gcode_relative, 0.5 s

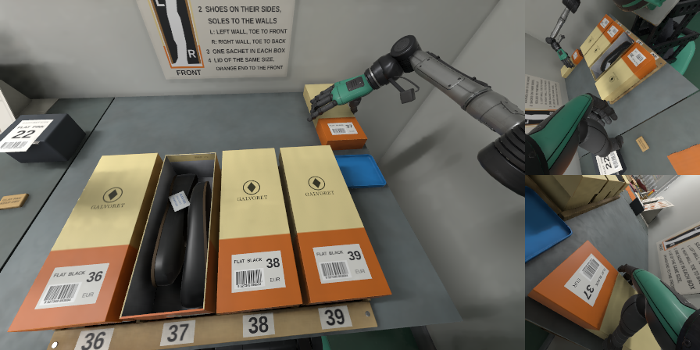R 671 -280 24, 22 -1 -98, 1 100 0, 96, tips -1 -12 119, 24 131 109, 3 113 120, -15 113 117, -29 118 91. L 368 467 262, 12 28 -95, -8 96 27, 30, tips 15 -24 124, 21 -69 125, 4 -69 125, -12 -70 121, -28 -72 109. Base. Head -5 41. Camera 175 -7 408, 60 -6 -80, -8 -100 2

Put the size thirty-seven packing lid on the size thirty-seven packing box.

T1 G91 G1 X-10.7 Y7.0 Z43.6
T2 G91 G1 X0.0 Y0.0 Z0.0 A0.0 B0.0 C0.0 S30.3
